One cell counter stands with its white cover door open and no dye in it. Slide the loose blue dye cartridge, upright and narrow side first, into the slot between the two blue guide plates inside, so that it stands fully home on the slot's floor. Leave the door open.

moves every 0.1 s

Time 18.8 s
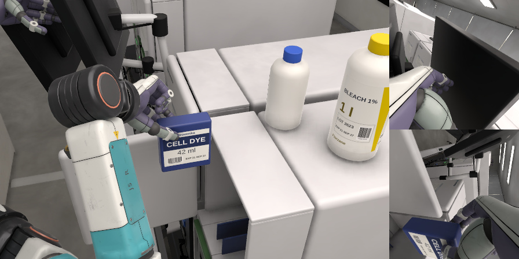C539 R489614388566573517476500597026t515526622i524566623m506567623r492528564l483531556e481642312 L416594466590542489488500401093t515510622i521397619m504395623r487394619l472398598e318626481

R501543500 L487500473
R501544500 L486500473
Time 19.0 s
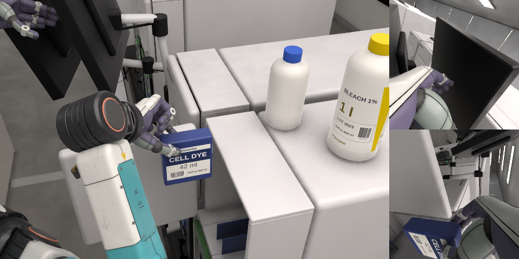C539 R490624388567573517476499597026t515526622i524566623m506567623r492528564l483531556e486651314 L414594460590542490489500401093t515510622i521397619m504395623r487394619l472398598e316625480

R501542501500500500500 L486500475
R501539501 L487500476
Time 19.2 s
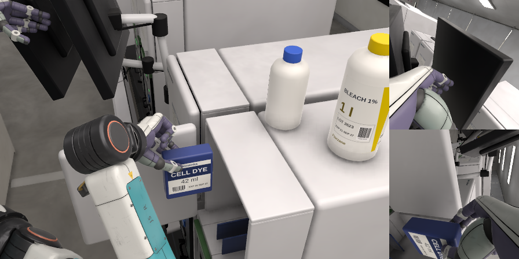C539 R490633388567572517476499597026t515526622i524566623m506567623r492528564l483531556e491662318 L411594455590542490489500401093t515510622i521397619m504395623r487394619l472398598e315623478

R500530500500500500500 L490499481
R500520500t505534485 L493499487
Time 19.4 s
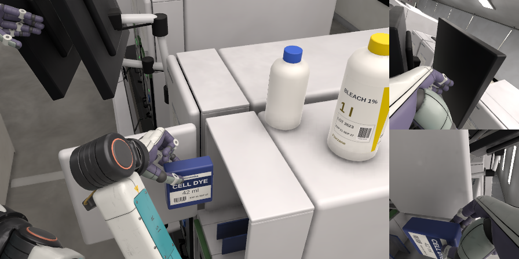C539 R490640388567572518476499597026t515526622i524566623m506567623r492528564l483531556e495671323 L408594450590542490489500401093t515510622i521397619m504395623r487394619l472398598e315622477

R500509500500500500500 L496499494
R499502500 L498500498
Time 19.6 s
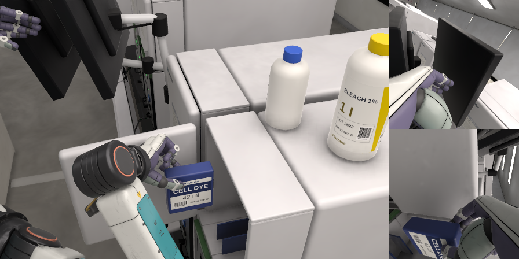C539 R490643388567572518476498597026t515526622i524566623m506566623r492528564l483531556e496674325 L408594449590542490489500401093t515510622i521397619m504395623r487394619l472398598e315621476

hold
hold
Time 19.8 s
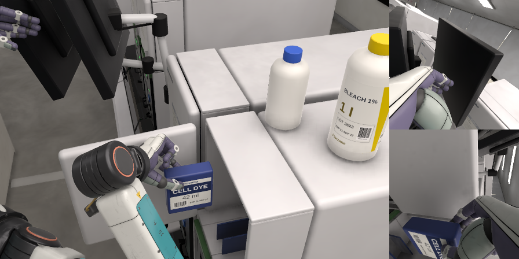C539 R490643388567572518476499597026t515526622i524566623m506566623r492528564l483531556e496674325 L408594449590542490489500401093t515510622i521397619m504395623r487394619l472398598e315621476

R500500499
R500503499e499503498 L500503500e501504501
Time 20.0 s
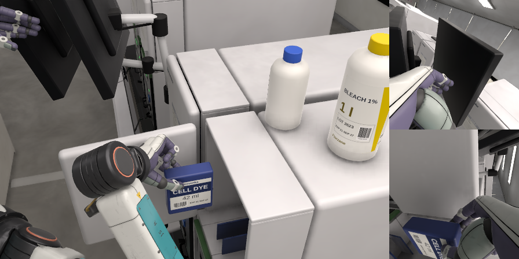C539 R490643388567572518476499597026t515526622i524566623m506566623r492528564l483531556e496674325 L408595449590542490488500401093t515510622i521397619m504395623r487394619l472398598e315621476

R500508500e499508499 L499508500e504511502
R499514500e500514500 L499515500e506518503
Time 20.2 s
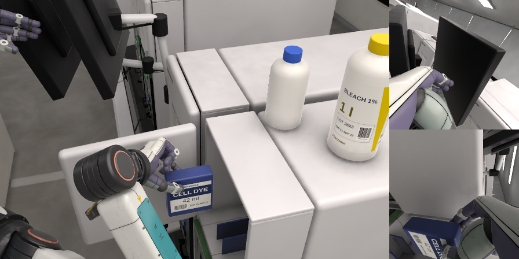C539 R490646388567572518476499597026t515526622i524566623m506566623r492528564l483531556e496676325 L407597449590543490489500401093t515510622i521397619m504395623r487394619l472398598e315623477

R500519500e501520502 L500520500e506522504
R500525500e503526506 L501525500e505524505
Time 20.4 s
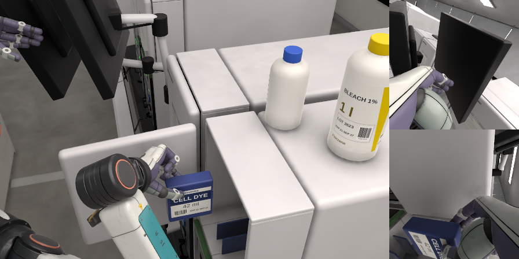C539 R490651388567572518476499597026t515526622i524566623m506566623r492528564l483531556e496680325 L407602449590542489488500401093t515510622i521397619m504395623r487394619l472398598e317628478

R500524500e503526506 L500525500e504523504
R499519500e501520502 L500520500e503521502
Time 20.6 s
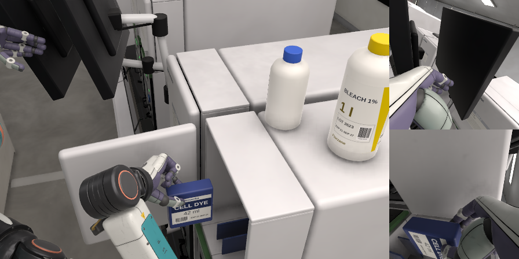C539 R490656388567572518476499597026t515526622i524566623m506566623r492528564l483531556e497687327 L408608449590543490489500401093t515510622i521397619m504395623r487394619l472398598e317633479

R499517499e500517499 L499517499e503520501
R499519499e500519500 L499518499e503521501
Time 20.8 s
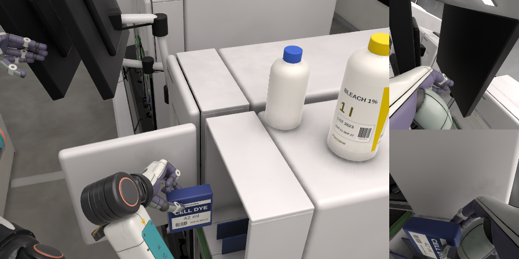C539 R490660388567572518476499597026t515526622i524566623m506566623r492528564l483531556e497690327 L407612449590542489488500401093t515510622i521397619m504395623r487394619l472398598e318638479

R500522499e501522502 L500522500e503522502
R500520500e501520501 L500521500e503521502
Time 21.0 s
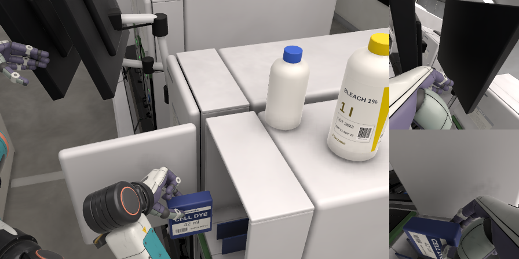C539 R490665388567572518476499597026t515526622i524566623m506566623r492528564l483531556e497696327 L408617449590543490488500401093t515510622i521397619m504395623r487394619l472398598e319643479

R500519501e500519501 L500519500e503520501
R499518500e500518500 L499518500e503520501
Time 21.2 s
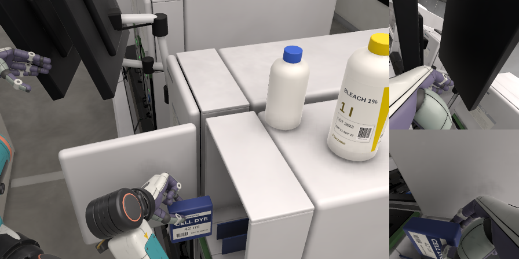C539 R490670388567572518476499597026t515526622i524566623m506566623r492528564l483531556e497700328 L408621449590543490489500401093t515510622i521397619m504395623r487394619l472398598e319647480

R499518499e500518500 L499518500e503520501
R499518499e500519501 L500519500e503520501
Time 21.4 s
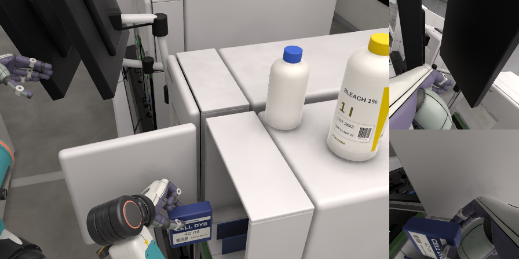C539 R490674388567572518476499597026t515526622i524566623m506566623r492528564l483531556e498704328 L408625449590543490489500401093t515510622i521397619m504395623r487394619l472398598e320652480

R500520500e501520501 L500520500e503521501
R500520500e501520501 L500521500e503521501
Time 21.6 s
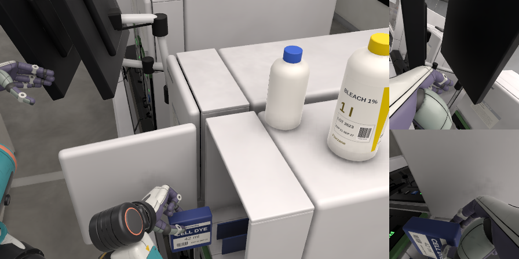C539 R490678388567572518476499597026t515526622i524566623m506566623r492528564l483531556e498709328 L408630449590543490489500401093t515510622i521397619m504395623r487394619l472398598e320656480

R500518500e500517499 L499518499e504520501
R499512499e498512495 L499512499e505517500
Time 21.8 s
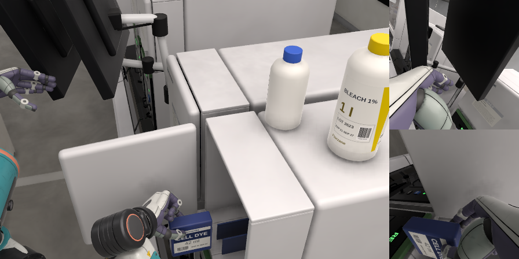C539 R490682388567572518476499597026t515526622i524566623m506566623r492528564l483531556e498713328 L408634449590543489488500401093t515510622i521397619m504395623r487394619l472398598e321661481

R499506499e499506497 L499506499e504509499
hold
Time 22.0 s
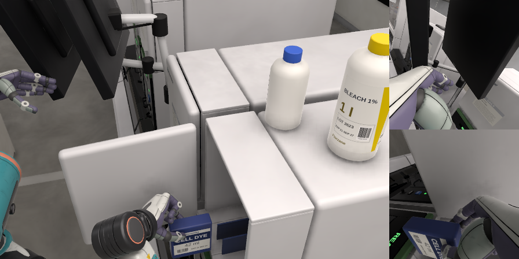C539 R490683388567572518476499597026t515526622i524566623m506566623r492528564l483531556e497714327 L408634449590543490488500401093t515510622i521397619m504395623r487394619l472398598e322663481

hold
hold
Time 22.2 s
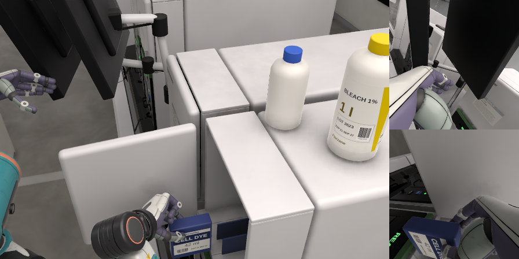C539 R490683388567572518476499597026t515526622i524566623m506566623r492528564l483531556e497714327 L407634448590543490489500401093t515510622i521397619m504395623r487394619l472398598e322663480

hold
R501500500 L500500500
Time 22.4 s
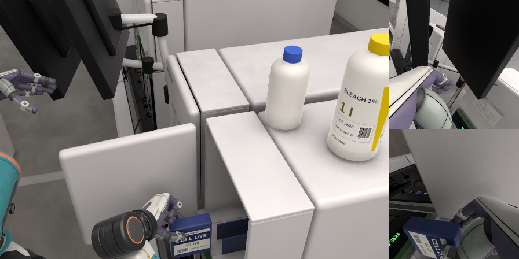C539 R490683388567572518476499597026t515526622i524566623m506566623r492528564l483531556e497714327 L408634449590543490489500401093t515510622i521397619m504395623r487394619l472398598e322663481

R506502501
R511503502
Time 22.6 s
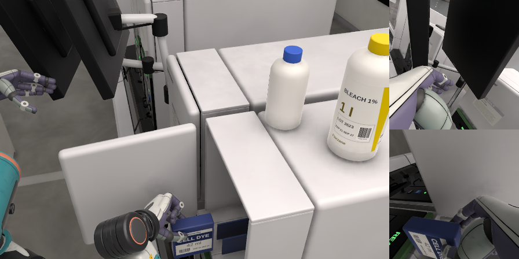C539 R492684388567572518476499597026t515526622i524566623m506566623r492528564l483531556e498715328 L407634449590542490488500401093t515510622i521397619m504395623r487394619l472398598e322663481

R517503504
R521502504e500508502
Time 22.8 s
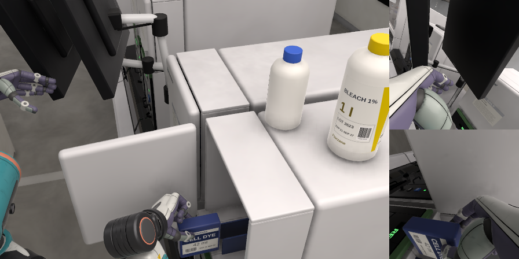C539 R496684390567573518476499597026t515526622i524566623m506566623r492528564l483531556e499718330 L408634449590543490488500401093t515510622i521397619m504395623r487394619l472398598e322663481

R522501505e499506499
R522501505
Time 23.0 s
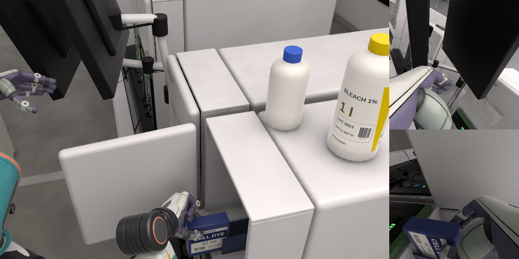C539 R501684391567573518476499597026t515526622i524566623m506566623r492528564l483531556e498719330 L408634449590543490488500401093t515510622i521397619m504395623r487394619l472398598e322663481

R523500505
R524501506
